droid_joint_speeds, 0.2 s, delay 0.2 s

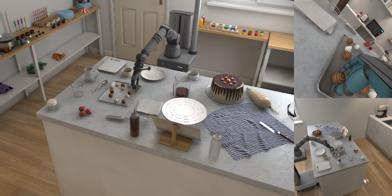R joints -2 49 -20 73 34 25 -24, 658 -95 20, 0 0 -100, 99 -16 0, 22, tips 13 15 105, 13 63 106, 5 37 62. Torso joints 576. Base. Camera 2304 654 1162, -77 -30 -57, -38 93 1

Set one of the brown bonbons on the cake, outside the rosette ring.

[0.00, 0.00, 0.00, 0.00, 0.00, 0.00, 0.00, 0.84, 0.000, 0.022, 0.000, 0.000, -0.023, -0.002, 0.000, 0.000, 0.000, 0.000, 0.000, 0.000, 0.00]
